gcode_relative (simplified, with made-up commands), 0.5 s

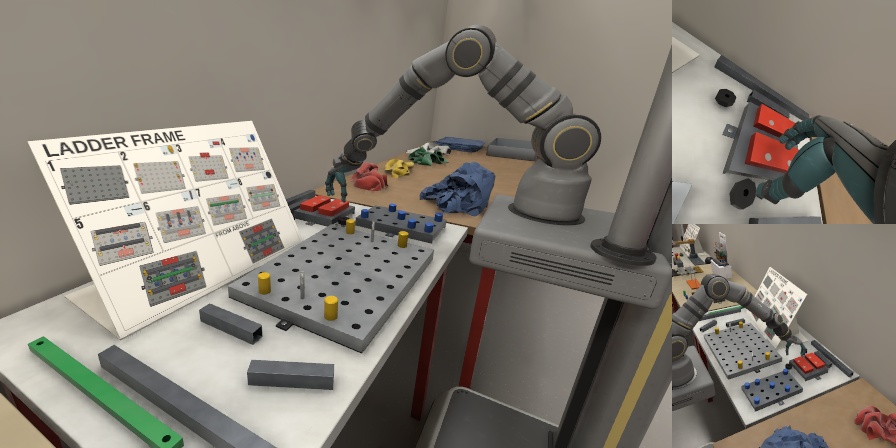R 601 -21 67, -1 -1 -100, 89 -46 0, 58, tips 13 4 105, 20 74 105, 6 75 106. Base. Camera 89 883 388, 46 -81 -37, -86 -50 3

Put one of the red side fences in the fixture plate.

G91 G1 X76.6 Y-29.4 Z-10.1 A0.2 B-0.1 C19.7 S58.2
